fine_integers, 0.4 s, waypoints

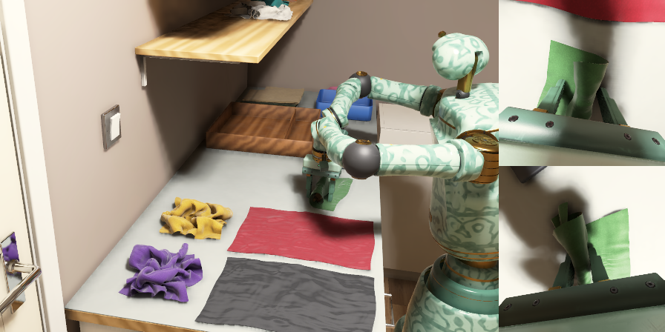R 490 -57 16, 2 0 -100, -99 16 -2, 24. L 509 79 16, 0 0 -100, 99 -15 0, 56. Base. Camera 466 1579 740, 16 -91 -39, -98 -19 3
49014,-5683,1606,-20249,23798,-157,2422,50865,7901,1645,23843,20420,27,5627,0,0,0

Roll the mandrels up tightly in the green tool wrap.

49001,-5630,1515,-20282,23861,-179,2206,50914,7884,1644,23781,20394,103,5627,3,-37,-8
